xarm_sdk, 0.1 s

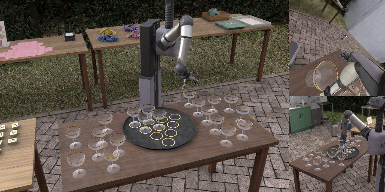R 303 -295 150, 0 0 -100, 55 83 0, 81, tips 12 -21 98, 18 100 98, 3 100 99, -11 100 95. Base. Camera 718 -2039 1055, -35 80 -48, 92 39 -3
arm.set_servo_cartesian([302.6, -295.0, 149.6, 179.9, 0.1, 146.5])
arm.set_gripper_position(850)
arm.move_thumb(12.3, -20.7, 97.8)
arm.move_index(17.8, 99.7, 97.7)
arm.move_middle(3.1, 100.0, 99.3)
arm.move_ring(-10.9, 100.2, 95.5)
base.move(0.0, 0.0, 0.0)

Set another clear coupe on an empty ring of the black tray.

arm.set_servo_cartesian([303.1, -294.8, 137.0, 179.9, 0.0, 146.4])
arm.move_thumb(12.3, -20.9, 97.7)
arm.move_index(17.6, 100.6, 97.9)
arm.move_middle(3.2, 100.1, 99.3)
arm.move_ring(-10.8, 99.8, 96.0)
base.move(0.0, 0.2, 0.0)
